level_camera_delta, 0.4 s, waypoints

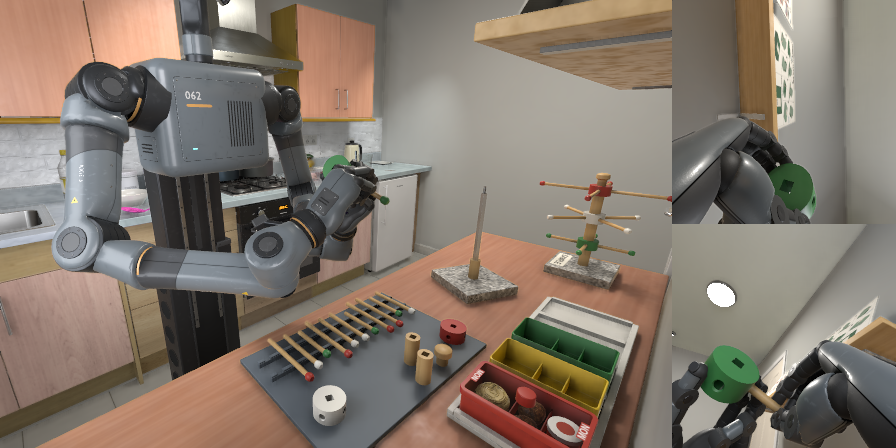R 50 123 619, 62 14 77, 35 -93 -11, 2, tips 16 38 123, 24 57 125, 6 56 125, -14 43 56. L 13 104 672, -43 -77 -48, -90 35 25, 46, tips 17 -10 124, 26 -74 124, 6 -72 124, -14 -43 56. Base. Camera 474, 0 30 95, 100 0 0

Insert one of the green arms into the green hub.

R502500500500498499498t507536480i498480491m500481490r500500500 L503503497501499500485t501455486i499519495m500517494r500500500 B500500500
